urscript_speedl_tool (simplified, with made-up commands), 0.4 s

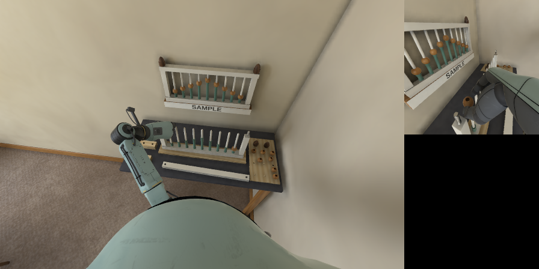R -181 661 555, -2 75 66, 100 0 4, 12, tips 20 34 148, 21 78 150, 8 53 82, -13 49 73. Base. Head -9 53. Camera 1687, 0 79 61, 100 0 0

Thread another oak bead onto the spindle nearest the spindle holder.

speedl(in_tool([-0.095, 0.000, 0.110, 0.00, 0.00, 0.00]), a=5)
rq_move(255)
set_thumb([0.000, 0.000, 0.000])
set_index([0.000, 0.000, 0.000])
set_middle([0.000, 0.000, 0.000])
set_ring([0.000, 0.000, 0.000])
set_base([0.000, 0.000, 0.000])
set_head([0.00, 0.00])
